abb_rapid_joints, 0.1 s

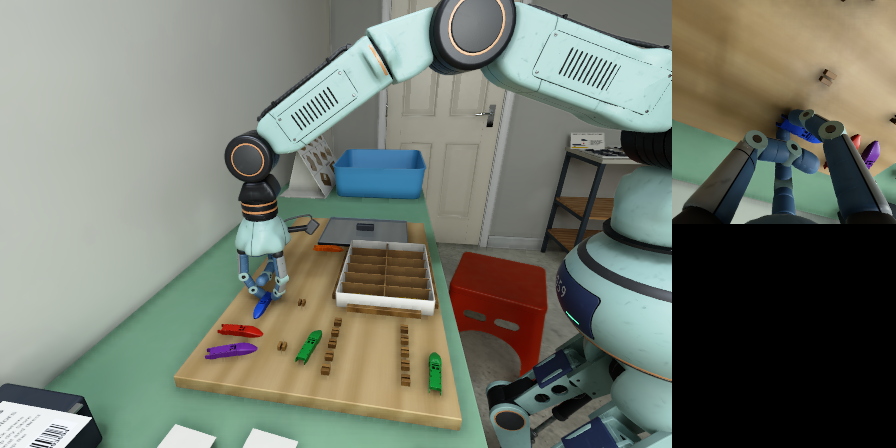R joints -11 55 61 -2 56 -78, 620 130 839, 0 0 -100, -1 100 0, 22, tips 0 27 106, 14 7 150, -14 6 150. Torso joints 274. Base. Camera 378 592 1181, 21 -90 -39, -97 -22 -2
MoveAbsJ [-11.4,55.4,60.9,-2.1,55.7,-78.0], vmax, fine, tool0;
g_MoveTo 22.5;
Set_thumb [0.0,27.4,106.0];
Set_index [13.8,6.7,149.8];
Set_middle [-13.5,6.4,149.5];
Set_torso [273.6];
Set_base [0.0,0.0,0.0];

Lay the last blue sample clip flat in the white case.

MoveAbsJ [-11.4,54.9,61.0,-2.1,56.2,-78.0], vmax, fine, tool0;
g_MoveTo 7.7;
Set_thumb [0.0,27.1,105.2];
Set_index [7.1,6.0,147.4];
Set_middle [-7.1,5.0,147.1];
Set_base [0.0,-0.1,0.0];
